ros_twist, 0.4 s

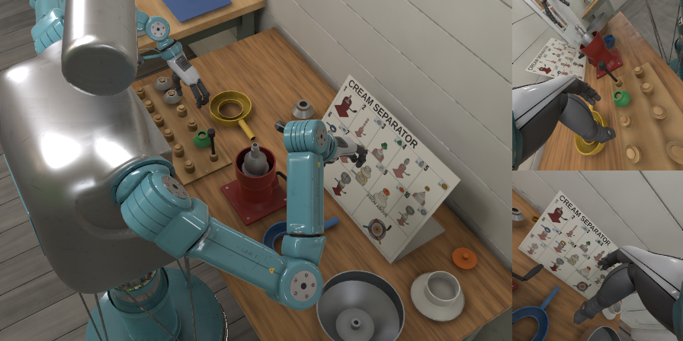R 480 -207 290, 0 0 -100, 100 0 0, 96, tips 15 -12 123, 21 106 124, 4 106 125. L 359 327 122, 1 -2 -100, -38 92 -2, 64, tips 15 -7 124, 21 -86 126, 4 -87 125. Base. Camera -68 -804 1333, 30 53 -80, 86 -51 -1

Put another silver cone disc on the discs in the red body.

right_twist: {linear: {x: 0.000, y: 0.000, z: 0.000}, angular: {x: 0.00, y: 0.00, z: 0.00}}
right_gripper: {position: 0.096}
right_thumb: {thumb_x: 0.000, thumb_y: 0.000, thumb_z: 0.000}
right_index: {index_x: 0.000, index_y: 0.000, index_z: 0.000}
right_middle: {middle_x: 0.000, middle_y: 0.000, middle_z: 0.000}
left_twist: {linear: {x: -0.020, y: 0.211, z: -0.099}, angular: {x: 0.00, y: -0.01, z: 0.59}}
left_gripper: {position: 0.065}
left_thumb: {thumb_x: 0.000, thumb_y: 0.000, thumb_z: 0.000}
left_index: {index_x: 0.000, index_y: 0.000, index_z: 0.000}
left_middle: {middle_x: 0.000, middle_y: 0.000, middle_z: 0.000}
cmd_vel: {linear: {x: 0.000, y: 0.000}, angular: {z: 0.000}}
